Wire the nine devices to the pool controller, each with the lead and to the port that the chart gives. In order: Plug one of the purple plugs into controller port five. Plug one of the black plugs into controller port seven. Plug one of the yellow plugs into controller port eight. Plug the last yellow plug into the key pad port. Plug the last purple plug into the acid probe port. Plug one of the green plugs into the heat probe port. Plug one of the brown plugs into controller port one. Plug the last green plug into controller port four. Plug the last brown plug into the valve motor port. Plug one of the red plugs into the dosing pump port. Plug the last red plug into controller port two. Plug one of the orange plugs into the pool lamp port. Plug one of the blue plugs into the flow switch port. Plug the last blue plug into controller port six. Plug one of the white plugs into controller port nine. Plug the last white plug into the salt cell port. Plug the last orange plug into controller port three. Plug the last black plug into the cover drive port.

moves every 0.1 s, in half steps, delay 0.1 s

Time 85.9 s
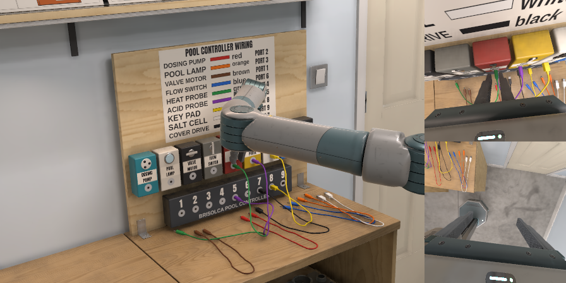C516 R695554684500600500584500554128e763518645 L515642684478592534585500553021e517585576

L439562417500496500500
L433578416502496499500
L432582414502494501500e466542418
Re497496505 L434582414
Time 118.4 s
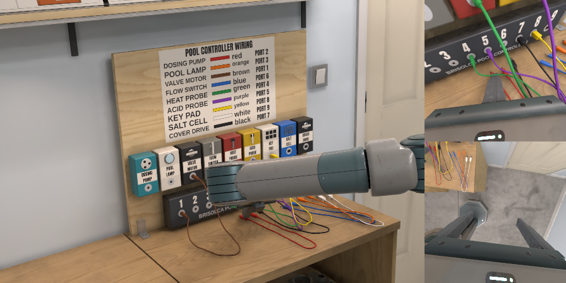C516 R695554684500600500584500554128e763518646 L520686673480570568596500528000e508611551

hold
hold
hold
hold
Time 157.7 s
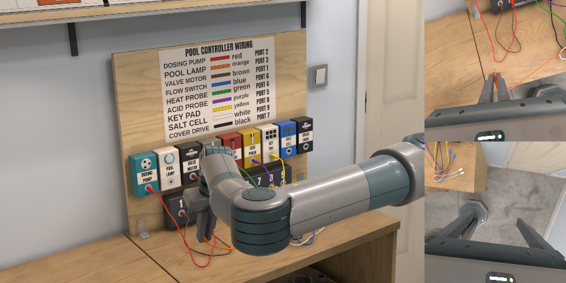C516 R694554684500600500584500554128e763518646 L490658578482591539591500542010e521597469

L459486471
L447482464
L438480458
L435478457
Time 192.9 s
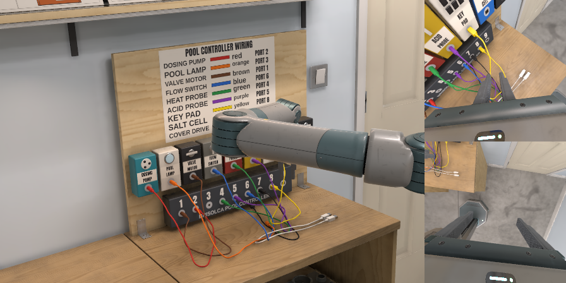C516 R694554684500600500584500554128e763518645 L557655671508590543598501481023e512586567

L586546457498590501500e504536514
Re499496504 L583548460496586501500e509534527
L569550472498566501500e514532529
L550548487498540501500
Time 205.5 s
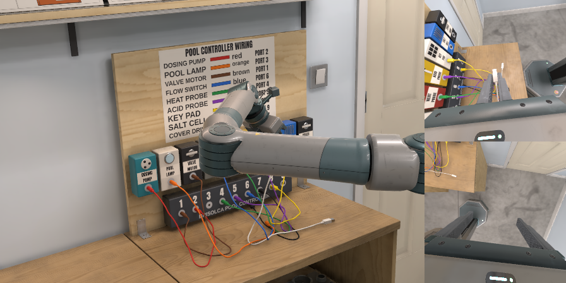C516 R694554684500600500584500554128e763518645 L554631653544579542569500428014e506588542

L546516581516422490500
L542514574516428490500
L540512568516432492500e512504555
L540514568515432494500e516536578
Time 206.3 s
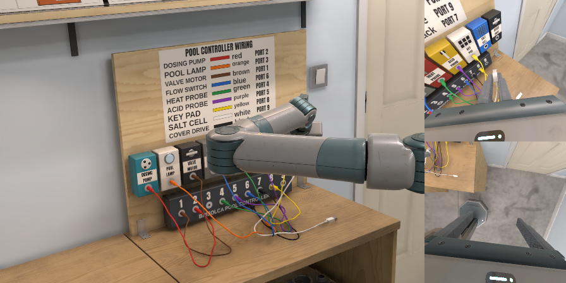C516 R694554684500600500584500554128e763518646 L566637676504569572600500494014e509593558

L540514581522410505500
L534530574520418505500
L523552566516432506500e608554646
L506580554512454505500e580562593
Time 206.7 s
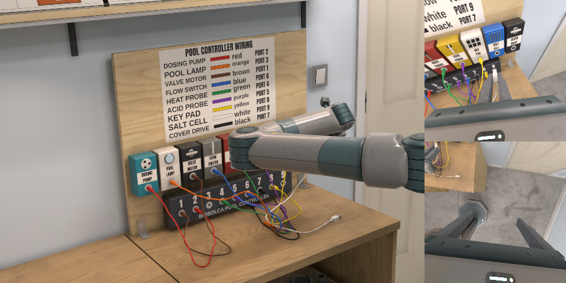C516 R695554684500600500584500554128e763518646 L572642690465560572590500544014e527604592

L491598544e549564547
L480608534502490501500e527568516
L477612531e517568502
L476608533e514562498
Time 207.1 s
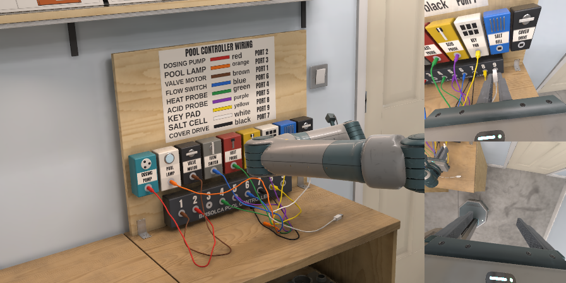C516 R694554684500600500584500554128e763518646 L570658697456558569585500553014e533614598

L475600538e517554502
L470584543e515544502
L468570545e516534504
L469548541
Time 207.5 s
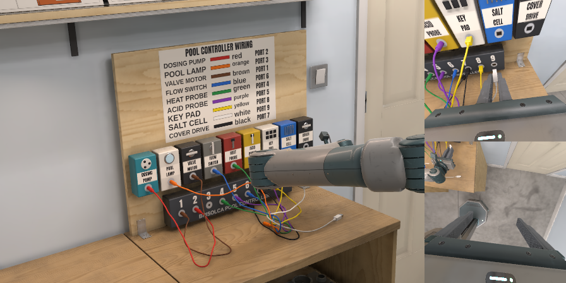C516 R695554684500600500584500554128e764518646 L566671703456558569585500553014e535620598

L476534533
L483518521
hold
hold
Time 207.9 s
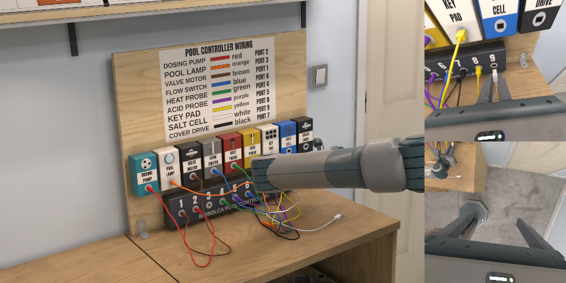C516 R694554684500600500584500554128e764518646 L563677709457558569585500553014e537623599

hold
hold
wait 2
L498496501502500501500
L497496505
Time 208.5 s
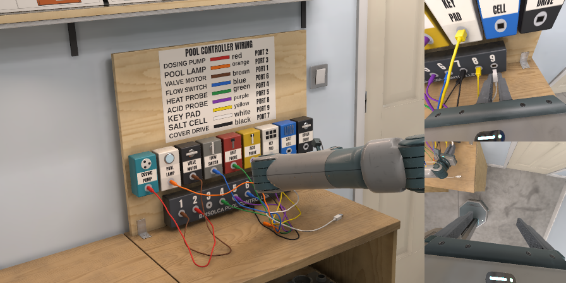C516 R694554684500600500584500554128e764518646 L562677709457558569585500553014e537623599

L496496507502498501500
L494498508502498501500
L491498513
L488498516
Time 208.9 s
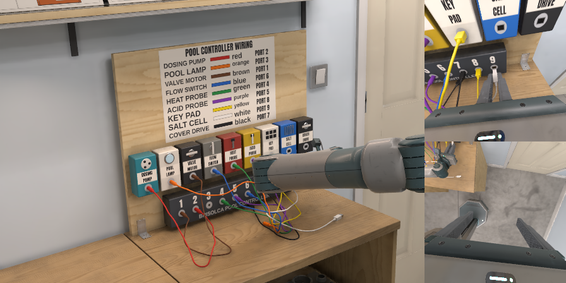C516 R694554684500600500584500554128e764518646 L561677711456556569584500554014e538624599

L489498513
hold
hold
hold
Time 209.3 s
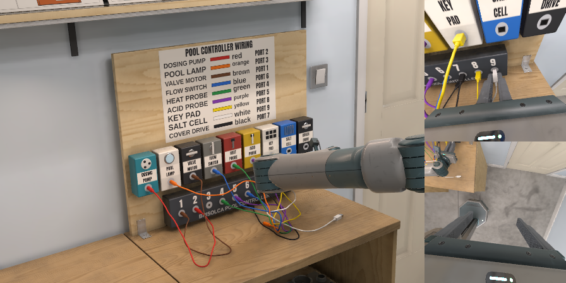C516 R694554684500600500584500554128e764518646 L560677713455556570584500554014e538624600

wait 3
L495496505
L491496513
L488496518
L485496521e506492509
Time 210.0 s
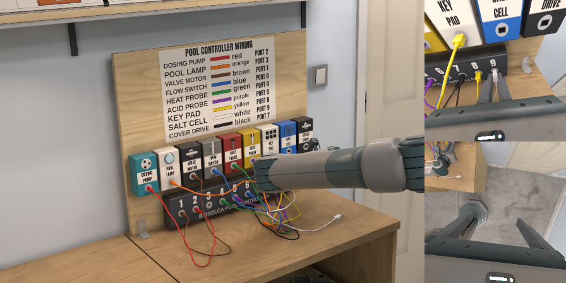C516 R695554684500600500584500554128e764518646 L560677713455557569584500554014e539624600

hold
hold
L488496511
L493494506
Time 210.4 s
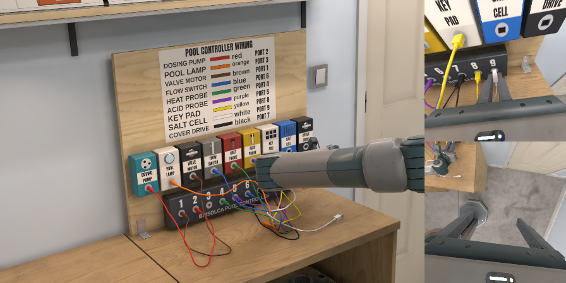C516 R695554684500600500584500554128e763518646 L560677713456558569584500554014e539623601

L495494503
hold
hold
hold
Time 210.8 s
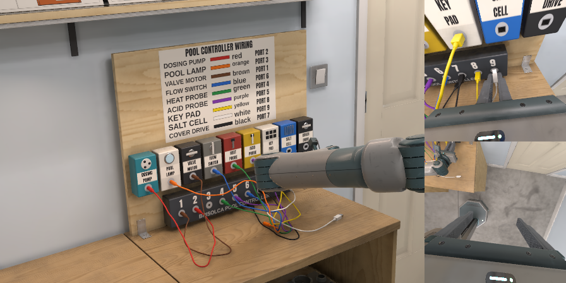C516 R694554684500600500584500554128e763518646 L560677713456557569584500554014e539623600

hold
hold
L507494486
L519494468
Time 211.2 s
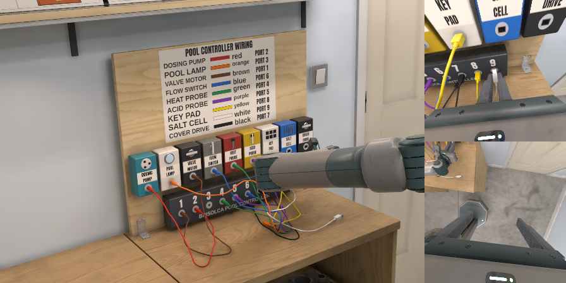C516 R694554684500600500584500554128e764518646 L560677713456557569584500554014e539623600

L520496464
hold
L505496486
hold
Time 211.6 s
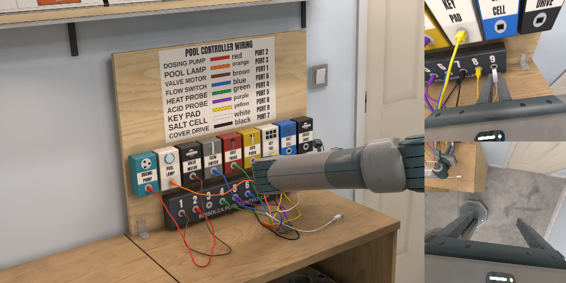C516 R694554684500600500584500554128e764518646 L562677709456556570584500554014e537624599

hold
hold
L496498501495500497500
L495498503492500494500e500482508
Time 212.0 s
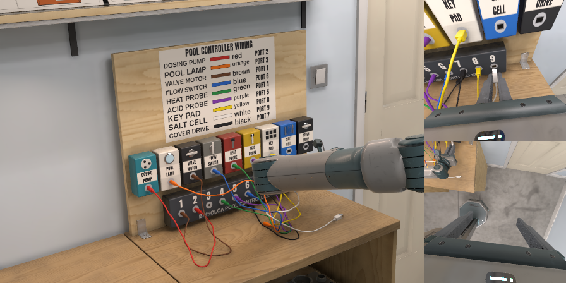C516 R694554684500600500584500554128e764518646 L562677709455556570584500554014e538624599

L493496506
L496496507
L493496512498500499500
L488498516
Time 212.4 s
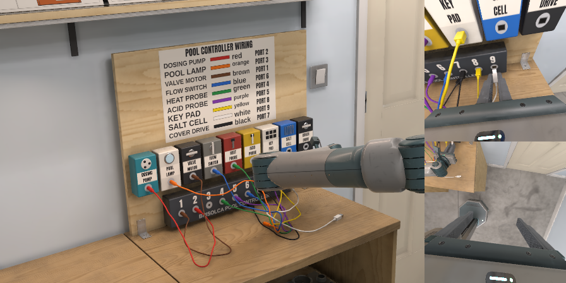C516 R694554684500600500584500554128e763518646 L561677710457560568584500554014e537622600

L489498513
hold
hold
hold
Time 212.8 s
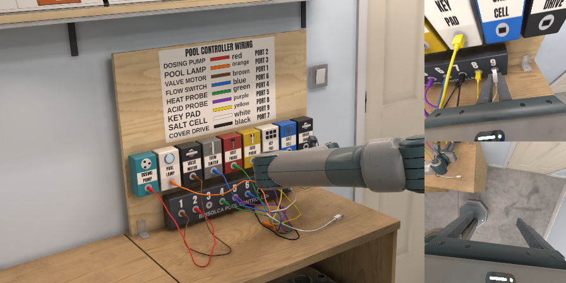C516 R694554684500600500584500554128e763518646 L560677713457560567584500554014e538622600

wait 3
L495498505
L491498513
L488498518
L486498518
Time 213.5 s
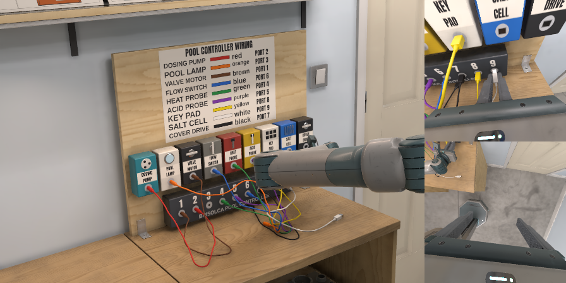C516 R695554684500600500584500554128e763518646 L560677713457561567584500554014e539622601

L484498519
hold
L488498511
L493496504
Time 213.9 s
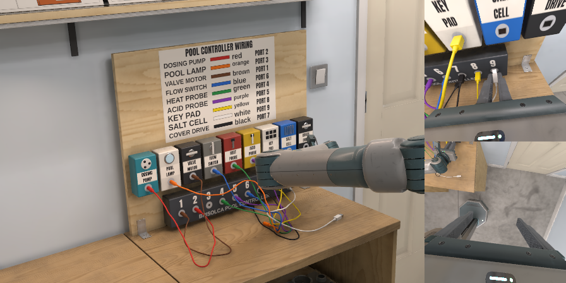C516 R695554684500600500584500554128e763518646 L560677713457562566584500554014e539622601

hold
L495494503
hold
hold
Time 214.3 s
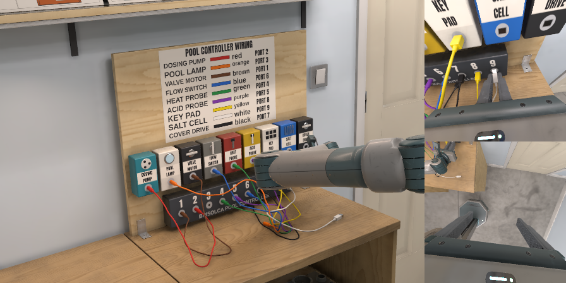C516 R694554684500600500584500554128e763518646 L560677713457561566584500554014e539622601

hold
hold
L497496503502500499510
L498498501500500500509
hold
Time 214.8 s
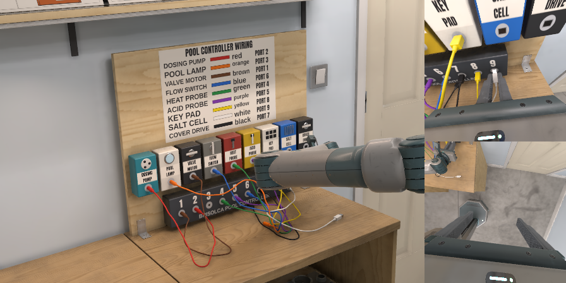C516 R694554684500600500584500554128e763518646 L559677714457561567584500554024e539622601

hold
hold
hold
L499498498500500500477
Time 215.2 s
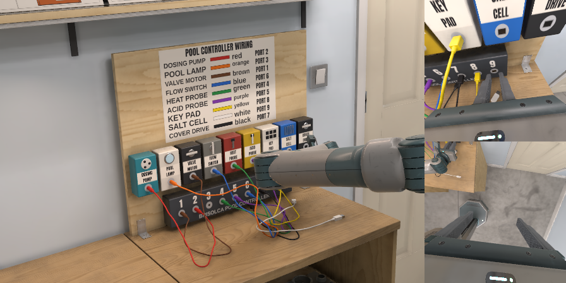C516 R694554684500600500584500554128e764518646 L560677714457561566584500554023e539622601

L499500498
hold
hold
L499498498
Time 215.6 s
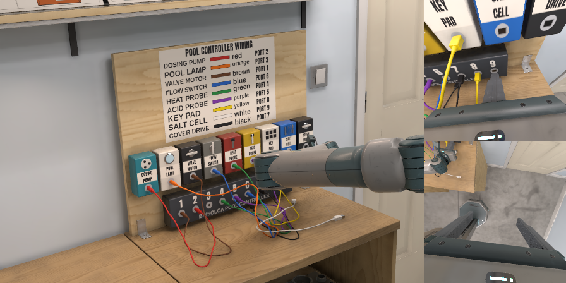C516 R694554684500600500584500554128e763518646 L559677714457561566584500554000e539622601

L493496506
L489496513
L484496519e509494510
L486498518e509492510
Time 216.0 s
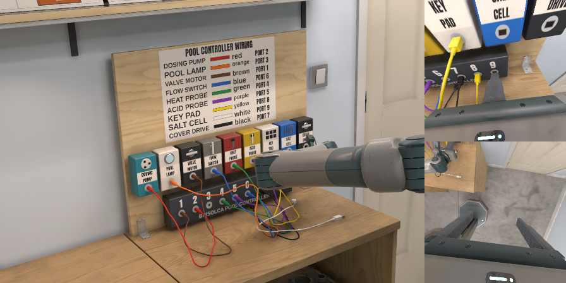C516 R694554684500600500584500554128e763518646 L559677715457561566584501554000e539622601

L491498513
hold
L499498496
L504498491
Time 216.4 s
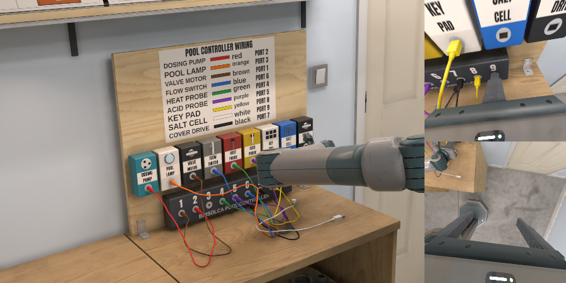C516 R695554684500600500584500554128e764518646 L558677717457562566584501554000e540621602

L505498488
hold
hold
hold
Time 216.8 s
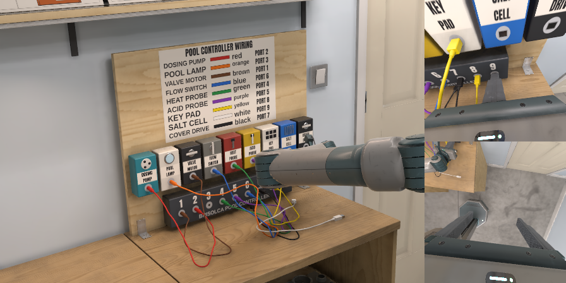C516 R694554684500600500584500554128e764518646 L558677716457561566584500554000e539621602

hold
hold
L509496485495500495500
L517494471485500491500
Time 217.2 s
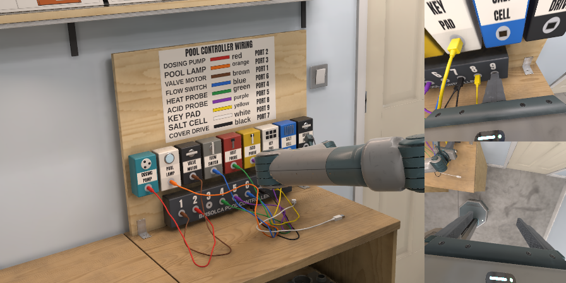C516 R694554684500600500584500554128e764518646 L558677715457562566584500554000e539621602

L523494455475498484500
L528496447465496478540
L524502450462492473540e504468514
L519506456459490471540
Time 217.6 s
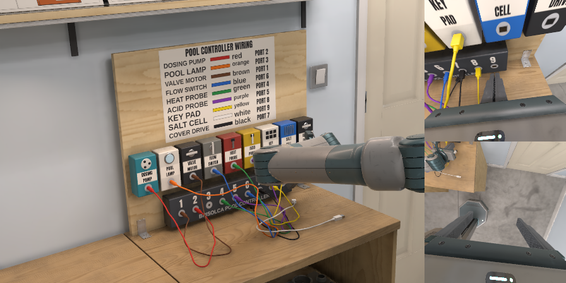C516 R694554684500600500584500554128e764518646 L562677709463575555583500555033e538617602

L515512461459488471510
L511514464459488471500
L510518468461488471500
L508524473464488472500
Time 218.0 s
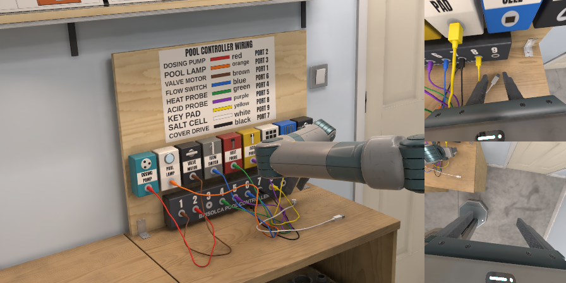C516 R694554684500600500584500554128e763518646 L564679704472589537580500560043e540615604

L504530483474492480500
L498532492
L498524499
hold
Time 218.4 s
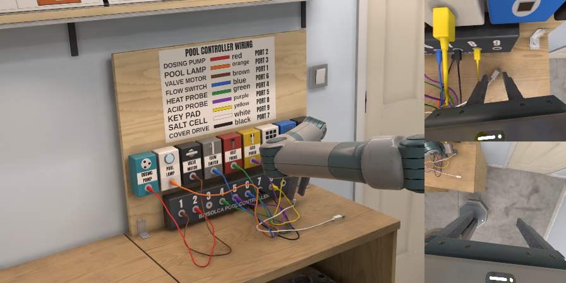C516 R694554684500600500584500554128e763518646 L565685701481595523577500563043e544616607

hold
hold
hold
L499498498502508501500
L499498496502516501500
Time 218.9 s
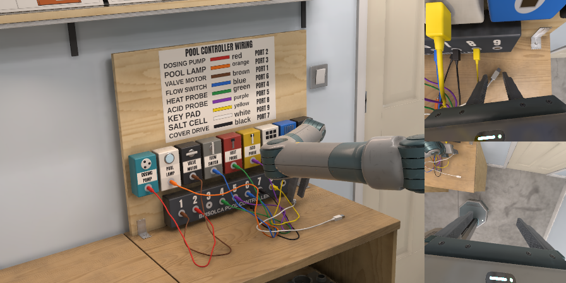C516 R694554684500600500584500554128e763518645 L565685702481595523578500563043e544617607

L497498497505528503500
L497498495505538503485e477496481
L497498495505544503500
L497496495505548503500
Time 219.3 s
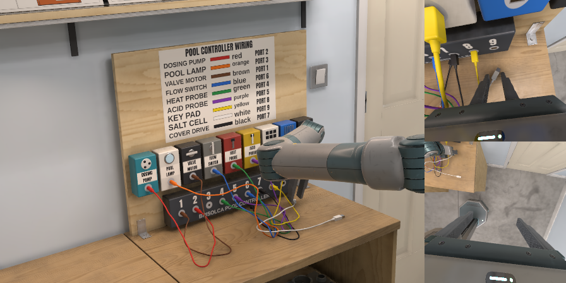C516 R694554684500600500584500554128e764518646 L564685701484594529588500548028e540616604

L497496495507548502500
L499498496506548500500
L498506499506540500500
L499516502504534501500
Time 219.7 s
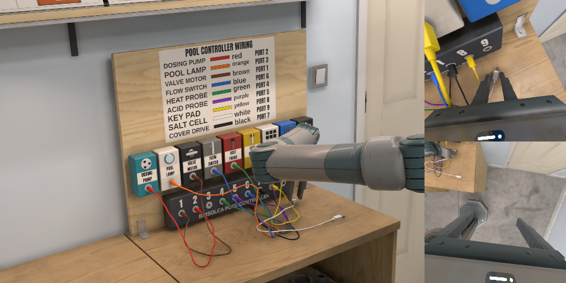C516 R694554684500600500584500554128e764518646 L564685701490593534596500527028e537616601

L499524504
L500524506502512499500
L499516504
L499508502
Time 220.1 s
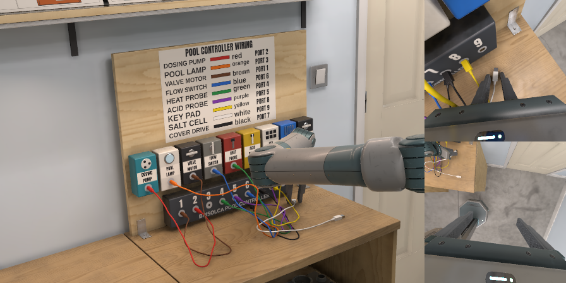C516 R694554684500600500584500554128e764518646 L564689702494593537599500515028e536619599

hold
hold
hold
L499498498500500500472
hold
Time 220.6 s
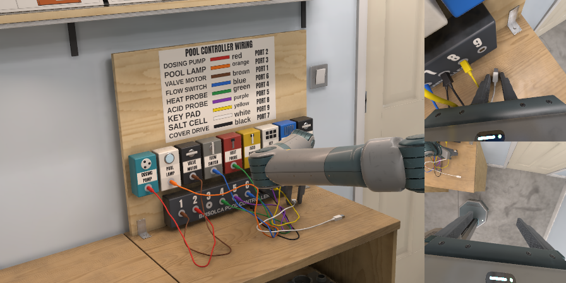C516 R694554684500600500584500554128e764518646 L564689703495593537599500515028e536619599

hold
hold
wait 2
L502482491
L502466485502498499500
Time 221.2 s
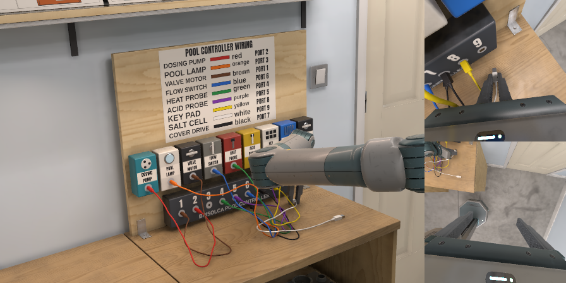C516 R694554684500600500584500554128e764518646 L564689703495593537599500515014e536619599

L504442483504490501500e483470490
L506430482509480502500
L508430492513470503500
L510444499517462504500
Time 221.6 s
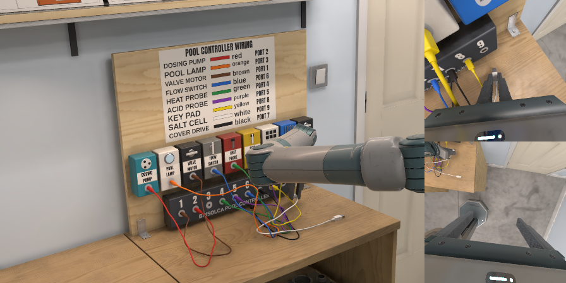C516 R694554684500600500584500554128e764518646 L564681700492592539598500521014e533615597

L508454508520458505500
L507462511520456507500
L501472518519458510500
L494486526517462508500
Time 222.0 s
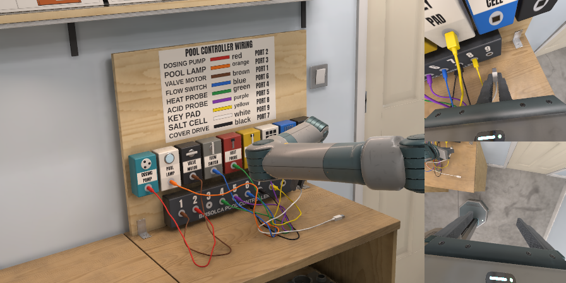C516 R694554684500600500584500554128e764518646 L566674702479587545591500542014e535614600

L484508535512474507500
L476526541e532512529
L475530538
L477522531
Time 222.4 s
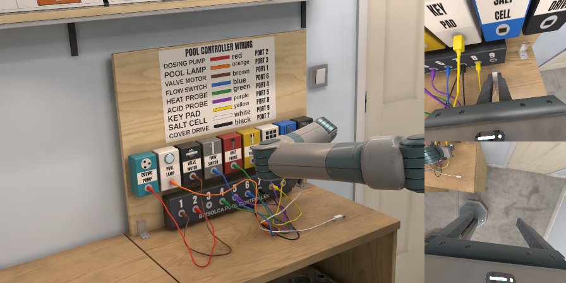C516 R695554684500600500584500554128e764518646 L563676708470583546584500555014e540616604

L486510518
hold
L498500501500500500500
hold
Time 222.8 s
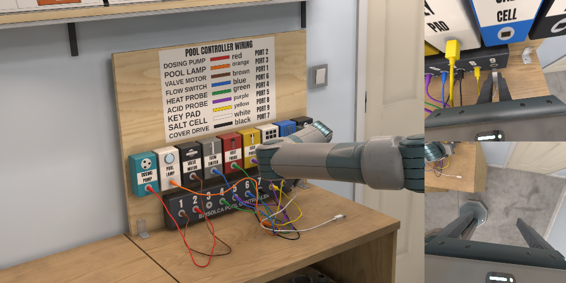C516 R694554684500600500584500554128e764518646 L561678711470583547584500555014e541616605

hold
L499498498
L498498501
L494496508500498500500
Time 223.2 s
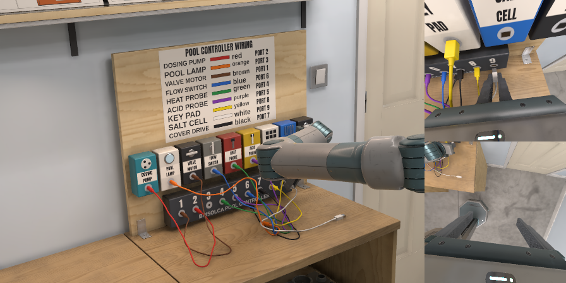C516 R694554684500600500584500554128e764518646 L561678711469583546584500555014e541616605

L489496513
L486496518
L488498518
hold
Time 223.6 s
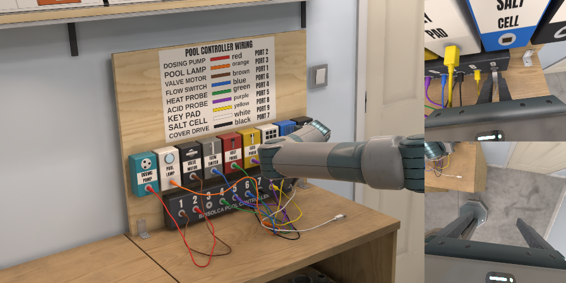C516 R694554684500600500584500554128e764518646 L559678713469583546583500555014e542616606

hold
L495498503
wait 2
L492498508
L488498516
